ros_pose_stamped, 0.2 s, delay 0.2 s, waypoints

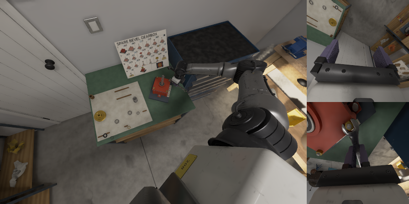R 384 -479 929, -1 0 -100, 6 -100 0, 13. L 486 395 1433, 0 0 -100, 0 100 0, 94. Base. Head -45 68. Camera 200 -40 1627, 26 -26 -93, -71 -71 0
right_pose: {position: {x: 0.3838, y: -0.4794, z: 0.9293}, orientation: {x: 1.000, y: 0.030, z: -0.007, w: 0.002}}
right_gripper: {position: 0.0135}
left_pose: {position: {x: 0.4865, y: 0.3949, z: 1.4326}, orientation: {x: 0.000, y: 1.000, z: 0.000, w: 0.000}}
left_gripper: {position: 0.0940}
base: {forward: 0.0000, left: 0.0000, turn_left: 0.000}
head: {pan: -0.784, tilt: 1.187}

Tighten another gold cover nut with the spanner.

right_pose: {position: {x: 0.3855, y: -0.4616, z: 0.9291}, orientation: {x: 0.993, y: -0.119, z: -0.006, w: 0.002}}
right_gripper: {position: 0.0081}
left_pose: {position: {x: 0.4863, y: 0.3947, z: 1.4326}, orientation: {x: 0.000, y: 1.000, z: 0.000, w: 0.000}}
base: {forward: 0.0000, left: -0.0001, turn_left: 0.000}
